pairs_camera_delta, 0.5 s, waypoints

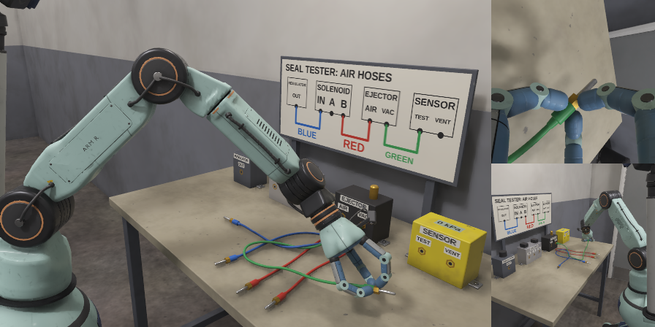R 249 241 763, 53 81 -25, -22 -15 -96, 13, tips 0 -14 132, 12 7 133, -12 8 133. Base. Camera 1388, 0 -95 -32

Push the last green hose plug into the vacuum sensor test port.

position x=+24 y=-30 z=+20 rotation rx=-10.3 ry=-14.3 rz=-20.5 grip=-13 thumb thumb_x=+0 thumb_y=+5 thumb_z=-3 index index_x=-6 index_y=-4 index_z=-5 middle middle_x=+7 middle_y=-6 middle_z=-6
